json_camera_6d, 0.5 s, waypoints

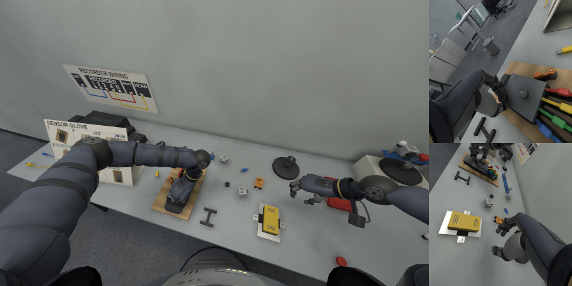R 329 209 546, 0 67 74, -77 -47 44, 30, tips 15 24 125, 24 70 125, 7 70 125, -10 40 66, -21 39 60. L -141 231 630, 0 67 74, 77 -47 43, 20, tips 13 -28 124, 24 -63 125, 5 -63 126, -10 -43 56, -22 -42 51. Base. Head 0 48. Camera 689, 0 -67 -74
{"right": {"position": [0.329, 0.209, 0.546], "rotation": [-0.644, 0.568, -0.512, -0.765, -0.474, 0.435], "gripper": 0.030, "thumb": [0.015, 0.024, 0.125], "index": [0.024, 0.070, 0.125], "middle": [0.007, 0.070, 0.125], "ring": [-0.010, 0.040, 0.066], "little": [-0.021, 0.039, 0.060]}, "left": {"position": [-0.141, 0.231, 0.630], "rotation": [-0.635, -0.575, 0.515, 0.772, -0.470, 0.427], "gripper": 0.020, "thumb": [0.013, -0.028, 0.124], "index": [0.024, -0.063, 0.125], "middle": [0.005, -0.063, 0.126], "ring": [-0.010, -0.043, 0.056], "little": [-0.022, -0.042, 0.051]}, "base": [0.000, 0.000, 0.000], "head": [0.000, 0.836]}

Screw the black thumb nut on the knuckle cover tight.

{"right": {"position": [0.329, 0.209, 0.547], "rotation": [-0.644, 0.568, -0.513, -0.765, -0.474, 0.436], "gripper": 0.030, "thumb": [0.015, 0.024, 0.125], "index": [0.024, 0.069, 0.125], "middle": [0.007, 0.070, 0.125], "ring": [-0.010, 0.040, 0.065], "little": [-0.022, 0.040, 0.059]}, "left": {"position": [-0.140, 0.231, 0.630], "rotation": [-0.922, -0.287, 0.260, 0.388, -0.686, 0.616], "gripper": 0.031, "thumb": [0.014, -0.024, 0.124], "index": [0.024, -0.069, 0.126], "middle": [0.006, -0.071, 0.125], "ring": [-0.010, -0.041, 0.062], "little": [-0.021, -0.040, 0.057]}, "base": [0.000, 0.000, 0.000], "head": [-0.001, 0.835]}
